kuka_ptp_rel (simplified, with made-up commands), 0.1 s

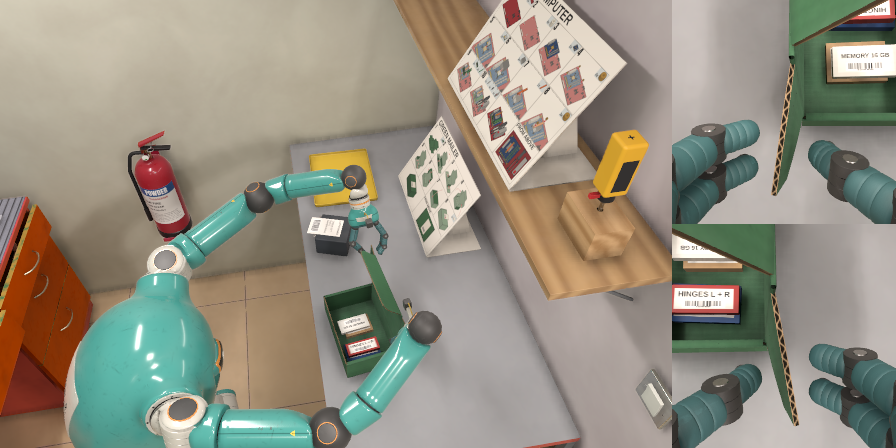R joints 111 50 -43 57 -85 98 -148, 664 -145 191, 7 44 -90, 100 1 9, 28, tips 0 -22 146, 12 23 147, -12 22 147. L joints 119 57 -64 56 -69 90 -154, 667 163 193, 7 -45 -89, -99 5 -10, 29, tips 0 23 146, 12 -22 147, -12 -23 147. Torso joints 360. Base. Camera 333 -802 1404, 16 67 -73, 96 -29 -5

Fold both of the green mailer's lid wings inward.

R: PTP_REL {A1 -0.02, A2 -0.05, A3 -0.02, A4 -0.06, A5 -0.02, A6 -0.05, A7 -0.03}
R: GRIP(17.6)
R: SET_thumb({thumb_x 0.0, thumb_y 1.8, thumb_z 0.0})
R: SET_index({index_x 0.0, index_y -1.4, index_z 0.0})
R: SET_middle({middle_x 0.0, middle_y -1.4, middle_z 0.0})
L: PTP_REL {A1 0.02, A2 -0.12, A3 -0.02, A4 -0.21, A5 -0.02, A6 0.02, A7 -0.09}
L: GRIP(19.7)
L: SET_thumb({thumb_x 0.0, thumb_y -1.5, thumb_z 0.0})
L: SET_index({index_x 0.0, index_y 1.4, index_z 0.0})
L: SET_middle({middle_x 0.0, middle_y 1.4, middle_z 0.0})
